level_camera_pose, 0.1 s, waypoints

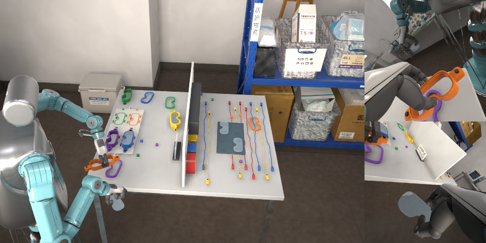R -308 1391 1212, 0 100 0, 83 0 56, 19, tips 17 23 106, 17 70 107, 6 44 67. L -422 1390 1486, 0 100 0, -47 0 89, 41, tips 16 -18 124, 21 -74 125, 4 -74 125. Base. Camera 1483, 0 60 80, 100 -1 0
R423848553500600500583500556019t500500500i500500500m500500500 L394848622500600500453500589041t500500500i500500500m500500500 B500500500

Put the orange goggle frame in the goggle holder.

R423847553500600500583500556004t500501499i500496499 L394848622500600500454500589026t501491499i500506499m500504499 B497568483
